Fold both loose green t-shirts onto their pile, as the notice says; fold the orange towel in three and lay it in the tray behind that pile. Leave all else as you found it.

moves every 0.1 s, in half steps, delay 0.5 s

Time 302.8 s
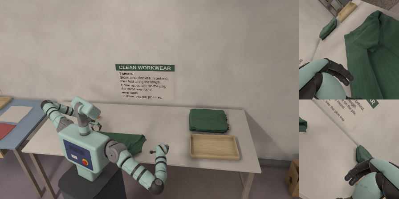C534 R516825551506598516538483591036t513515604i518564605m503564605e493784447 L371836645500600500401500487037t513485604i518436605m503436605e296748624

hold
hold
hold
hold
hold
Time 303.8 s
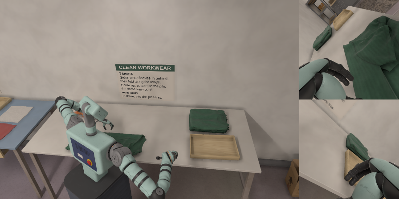C534 R524825540508598516545483587036t513515604i518564605m503564605e494784441 L388836645500600500400500495037t513485604i518436605m503436605e309748629

R436504543496468500500 L570498496500494500500m500497500
R434504542496468500500 L568498496500494500500
R431504544496468500500 L568498494
R432502542496468500500e526520545 L567498492502494498500
R432502542498466500500 L566498494502494498500
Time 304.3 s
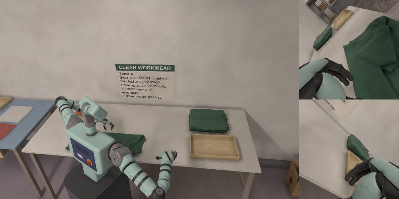C534 R519825542507599515539483591041t513512604i518566605m503567605e497783443 L392836645500600500400500494039t513486604i518434605m503435605e313749632

R431504544498466502500 L566496494500494500500
R431504544496468502500 L566498494500494500500
R431502544496468500500 L568498496
R431502544496466500500 L566498496500496498500
R431504544496466500500e512534573 L566496494500494498500
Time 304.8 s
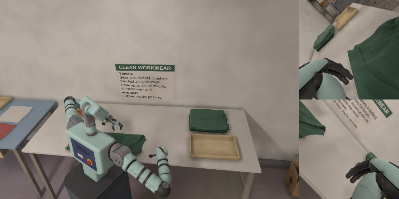C534 R502827555504599512510487599050t513508604i518570605m503571605e504787454 L411836644500600500401500489044t513489604i518432605m503432605e326756639

R432504542496468502500e506536576 L566498494502494500500
R432502542496468502500 L566498494502494500500
R431502544496466500500 L566498494502494498500
R431504544496468500500 L566498494500494498500
R432504542496468500500 L566498494
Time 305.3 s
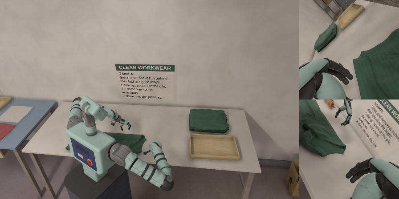C534 R485829565501600509483491598050t513508604i518570605m503571605e508793468 L428837643500600499401500485044t513489604i518432605m503432605e339761643

R434506540498468500500 L562500493502496498500
R438524537498470500500 L546510495502494498500
R444544533496470498500e469532560 L528524494502492500500
R446552531496470498500e463534556 L520530493500492500500
R450548527498474498500 L518528497500494498500
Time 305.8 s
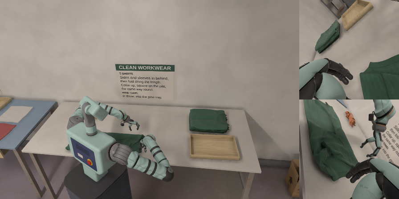C534 R465832579499600504451496587050t513508604i518570605m503571605e509802495 L449837641500600499402499479044t513489604i518432605m503432605e359767643

R469528516500484498500 L510516499
hold
hold
R498496498
R498498498 L500498498
